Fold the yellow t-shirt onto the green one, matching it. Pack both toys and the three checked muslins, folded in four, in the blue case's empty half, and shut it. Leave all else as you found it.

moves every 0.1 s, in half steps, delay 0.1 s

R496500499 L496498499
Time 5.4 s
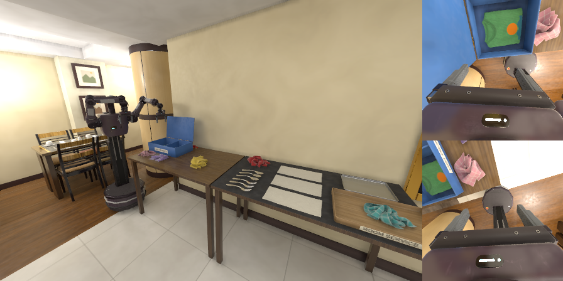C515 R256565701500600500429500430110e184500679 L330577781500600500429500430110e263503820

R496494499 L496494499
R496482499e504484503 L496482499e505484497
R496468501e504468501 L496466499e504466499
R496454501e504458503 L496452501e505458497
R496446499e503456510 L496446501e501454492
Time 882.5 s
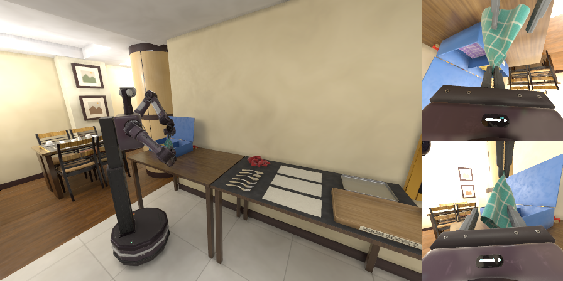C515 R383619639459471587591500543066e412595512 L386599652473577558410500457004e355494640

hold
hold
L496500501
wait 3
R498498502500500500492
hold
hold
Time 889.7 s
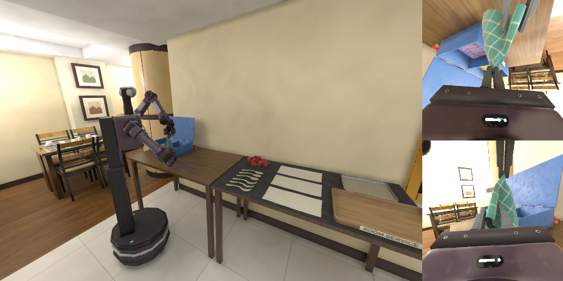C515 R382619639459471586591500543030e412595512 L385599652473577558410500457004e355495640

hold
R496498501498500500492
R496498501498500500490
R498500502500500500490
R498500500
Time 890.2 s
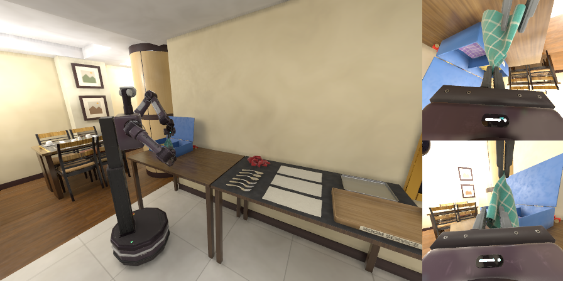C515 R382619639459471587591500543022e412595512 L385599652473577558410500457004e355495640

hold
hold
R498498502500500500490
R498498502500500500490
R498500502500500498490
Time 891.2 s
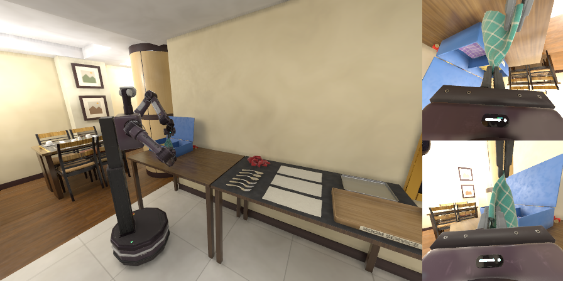C515 R382619639459471587591500542016e412595512 L385599652473577558410500457004e355495640

hold
hold
hold
R496498501500500500492
R496498501500500500492
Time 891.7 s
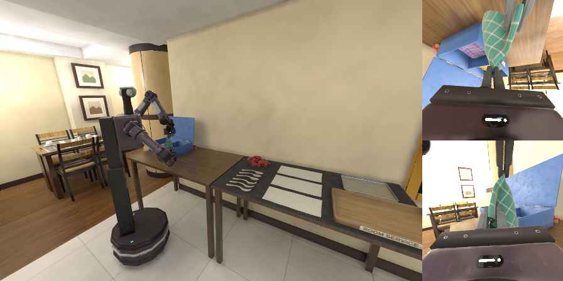C515 R382619639459471587591500542016e412595512 L385599652473577558410500457004e355495640

R498498500500500500492
hold
R498500500500500500495
R496500501
hold
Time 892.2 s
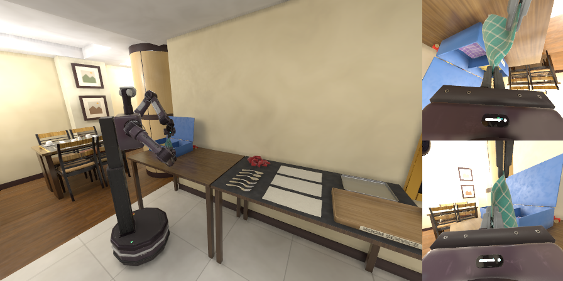C515 R382619639459471587591500542004e412595512 L385599652473577558410500457004e355495640

hold
hold
hold
hold
hold
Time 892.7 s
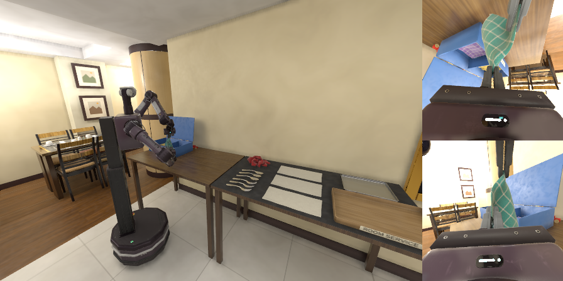C515 R382619639459471587591500542004e412595512 L385599652473577558410500457004e355495640

hold
R498498500
hold
R500498500494500497500 L496498501498500498500
R506494497483500492500 L497496504493500495500
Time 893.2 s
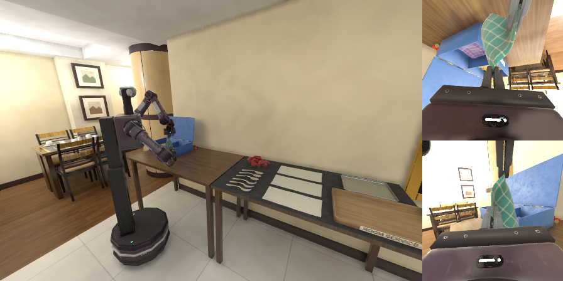C515 R383619639459472587591500542004e412594512 L385599652473577558410500457004e354494641

R513490494476500487500 L497496504487500494500
R513490492474500486500e527440479 L497496504485500494500
R513490492474500486500 L498494502485500492500
R515488490474498486500 L502494500485500492500
R518488488473498488500 L502496500487500492500
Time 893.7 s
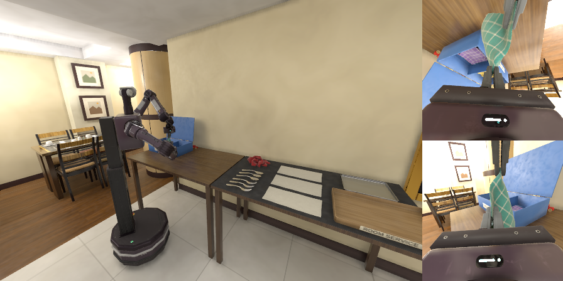C515 R387616636458499591591500542004e418579505 L386598653478586546410500457004e348492652

R520488489473500488500 L504496499487500492500
R522488489474500486500 L506496499485500494500
R522486489476500487500 L506496497487500494500
R522486489475500489500 L506496497487500494500
R522486487475500489500 L509496495487500494500
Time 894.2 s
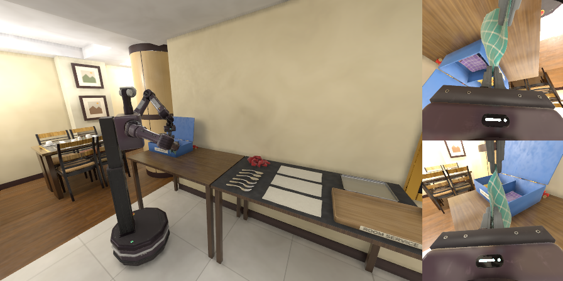C515 R394613633459526588591500542004e420566500 L388597652483592534410500457004e344491660

R522488487475500489500 L509496495489500492500
R522488487475498489500 L509496495489502492500
R524486485476498487500 L511496493487500494500e494512531
R524484483474500486500 L517496490485500494500e499518536
R527484481470500486500 L520498489485500492500e499518534
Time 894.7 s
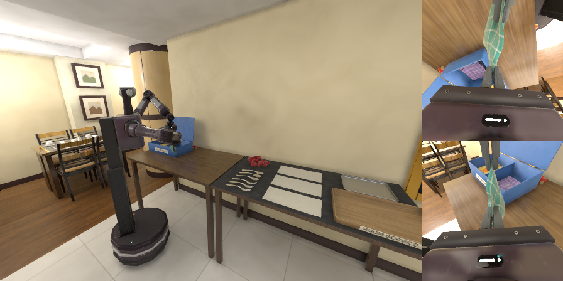C515 R401609629463550578591500542004e421556500 L392596650489597522409500458004e341494669

R529482482470498486500 L522496489485500492500
R531482480470500486500 L522496489485500492500
R531482478470500484500e508446529 L522496487483500492500
R531482478470500484500 L522496485483500492500
R534482476468500486500 L526496483485500492500
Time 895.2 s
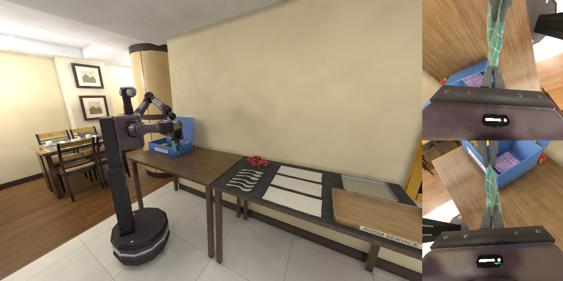C515 R410604623472574561591499542004e423542506 L399596646497600507409500458004e339497676

R534482474468500486500 L531496480485500492500
R536482473470500486500 L533496478485500492500
R536482473470500486500 L533496478485498492500
R536482473468500484500 L533496480485498492500
R527484479474500486500 L526496485487500494500
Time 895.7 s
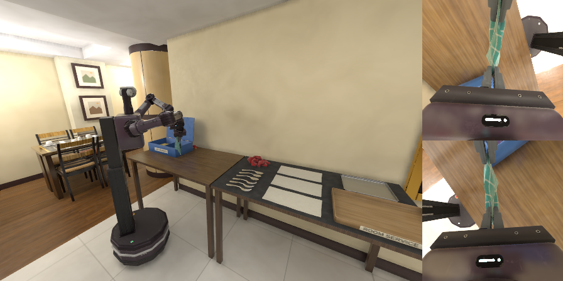C515 R421599616483592536591500542004e424529516 L409595640504600492410500457004e341502680

R512490489 L511496493
hold
hold
hold
hold
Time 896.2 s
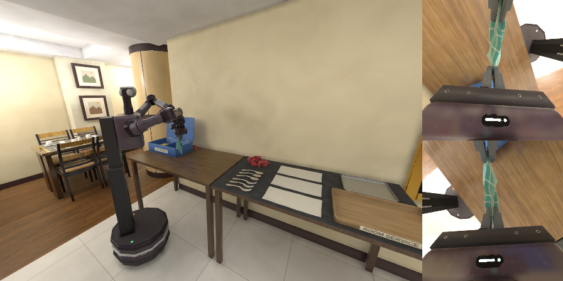C515 R422598614485594531591500542004e423527518 L411595638505599488410500457004e342503681

hold
hold
hold
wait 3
B500500501
B502502508
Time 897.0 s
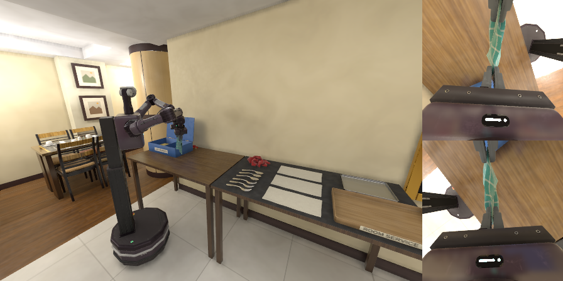C515 R422598615485594531591500542004e423527518 L411595639505599488410500457004e342503681

B505507522
B507513536
B509517548
B512520558
B513523566
